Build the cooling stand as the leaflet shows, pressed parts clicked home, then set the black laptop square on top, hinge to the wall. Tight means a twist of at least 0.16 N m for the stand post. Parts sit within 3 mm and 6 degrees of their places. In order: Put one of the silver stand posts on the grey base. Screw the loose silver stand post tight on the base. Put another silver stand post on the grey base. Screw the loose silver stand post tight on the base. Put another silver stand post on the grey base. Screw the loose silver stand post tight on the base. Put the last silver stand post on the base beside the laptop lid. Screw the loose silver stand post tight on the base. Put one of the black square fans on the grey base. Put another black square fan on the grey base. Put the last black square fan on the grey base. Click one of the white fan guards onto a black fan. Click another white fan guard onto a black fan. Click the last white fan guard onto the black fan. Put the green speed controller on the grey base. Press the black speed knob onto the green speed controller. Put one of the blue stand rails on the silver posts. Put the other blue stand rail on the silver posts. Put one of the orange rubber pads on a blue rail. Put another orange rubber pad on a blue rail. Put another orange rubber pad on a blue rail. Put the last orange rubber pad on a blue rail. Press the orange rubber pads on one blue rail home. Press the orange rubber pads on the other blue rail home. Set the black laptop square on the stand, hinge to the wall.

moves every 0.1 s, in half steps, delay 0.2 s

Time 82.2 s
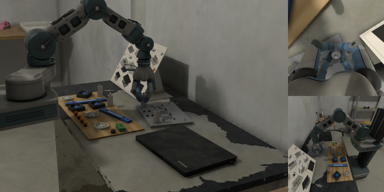C519 R499650682499600500593501538020t500480656i520500657m500520656r481500656e446543658

R502498501500610500500
R502498501500608500500
R502498501501608498500
R502498501501610498500e490510499
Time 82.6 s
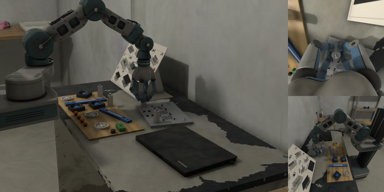C519 R499650682499600499592500461020t500480656i520500657m500520656r481500656e445544658

R502498501501610498500
R502498501501608498500
R502498501500608500500
R502498501500610500500
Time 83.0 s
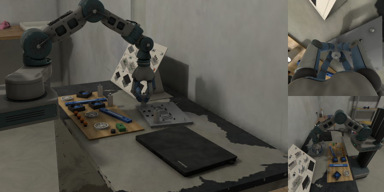C519 R499650682500600500537500407020t500481656i520500657m500520657r481500656e443546658

R502498501500610500500
R502498501501608498500
R502498501499608497500e493506502
R502498501498602499500
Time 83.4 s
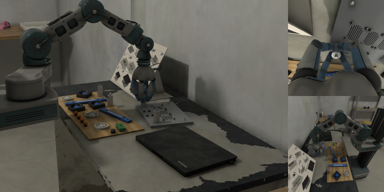C519 R499650682499600500461500408020t500481656i520500657m500520657r481500656e443546658

R500498500500566500500
hold
R500498500500504500500
R500498500500500500500t500504499i488499495m500489495r510499496
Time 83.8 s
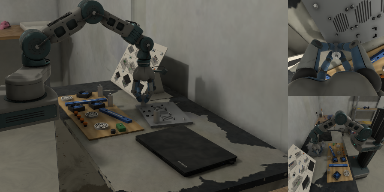C519 R499650682500600500417500445020t500481656i520500657m500520657r481500656e443547658

hold
R500498500500496500500t500502499i494500497m500494497r505500498
R502498501500492500500t500500499i500500499m500499500r500500499
R501498498500468500500t500498500i502500500m500502500r498500500
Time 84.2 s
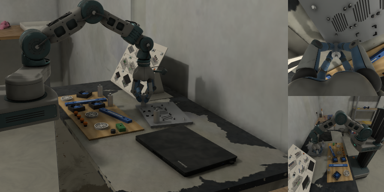C519 R499650682500600500417500444021t500480656i520500657m500520657r480500657e443547658

R501498498500430500500t500497500i503500500m500503500r496500500
R500500500500402500500t500497500e499502502
R500500500500392500500
R498500499500390500500i502500500m500502500r499500500
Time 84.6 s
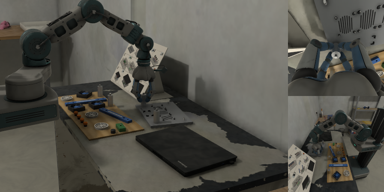C519 R499650682500600499448500415027t500477656i523500657m500523657r477500657e443547658

R500500500499390502500t500499501i503500500m500502500r498500500
R500500500499392502500t500498501m500502500r498500500
R500500500502392501500t500498501m500502500r498500500
R501500498502392501500e501500496
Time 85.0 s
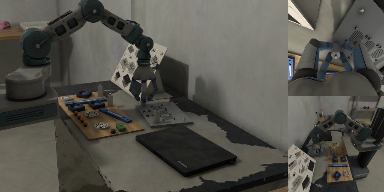C519 R499650682500600499524499403031t500475657i526500657m500525657r475500657e444545659

R500500500500390500500t500498500
R499500502500390500500
R500498500499392502500t500499500
R501500498499392502500
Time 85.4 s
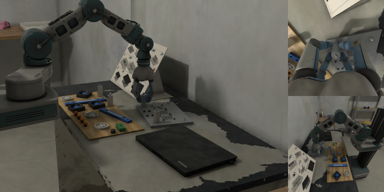C519 R499650683500600500586500449034t500473657i527500657m500527657r474500657e444545658

R500500500500392500500
R500500500500392500500e500498500
R500498500500392500500
R500498500500392500500
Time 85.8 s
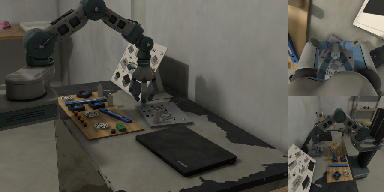C519 R499650682500600500597500524035t500473657i527500657m500527657r474500657e445543658

R500500500500392500500
R500500500499392502500
R500500500499390502500e502502501
R500500500500390500500
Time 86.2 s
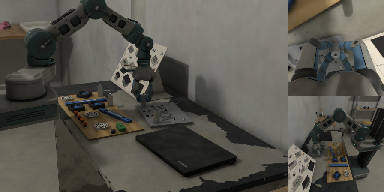C519 R499650682500600500552500586035t500473657i527500657m500527657r474500657e446542658

R500500500500392500500
R500500500500392500500
R501500498500392500500
R500498500500392500500
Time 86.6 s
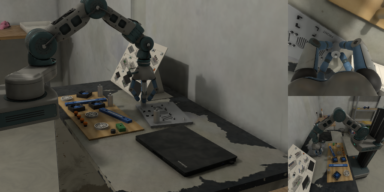C519 R499650682500600500476500597035t500473657i527500657m500527657r474500657e447542658

R500498500500392500500
R500500500500390500500
R500500500500392500500e502500501
R500498500500392500500
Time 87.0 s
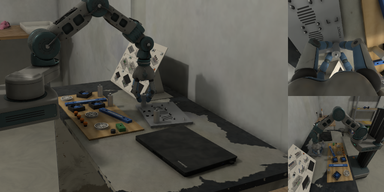C519 R499650682500600500414500551035t500473657i527500657m500527657r474500657e448540658

R500498500500392500500
R501500498500414500500
R500502500500456500500
hold
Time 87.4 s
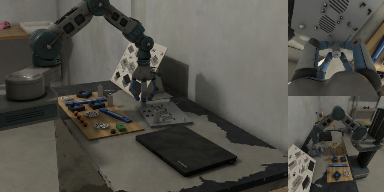C519 R499650682500600500402500481035t500473657i527500657m500527657r474500657e449539657

hold
hold
R501498498500506500500t500505500i495500500m500495500r505500500
R500498500500518500500t500511500i489500500m500489500r511500500
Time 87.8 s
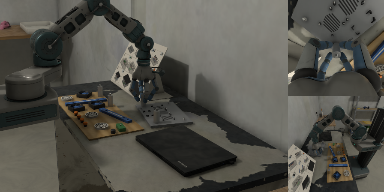C519 R499650682500600500403500476035t500473657i527500657m500527657r474500657e449539657

R500500500500552500500t500507500i494500500m500494500r505500500
R500502500500588500500t500503499i494500498m500494498r505500498
R500502500500606500500t500504496i489500493m500489493r510500494
R500502500500608500500t500509494i483500490m500482490r517500491e491508501
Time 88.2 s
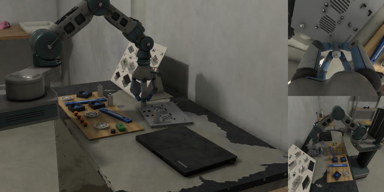C519 R499649682500600500401500511023t500480657i521500658m500522658r479500657e449539657

R500500500500608500500m500484491r515500492
R500498500500610500500t500508496i484500492
R500498500500610500500m500485492
R500498500500608500500e491510501
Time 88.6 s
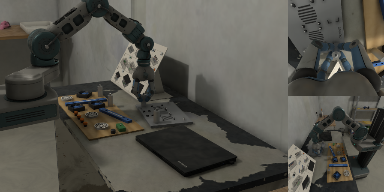C519 R499650682500600500438500578020t500481656i520500656m500520656r481500656e448541658

R500498500498608499500
R499498502498610499500
R500498500500610500500
R500498500501608498500
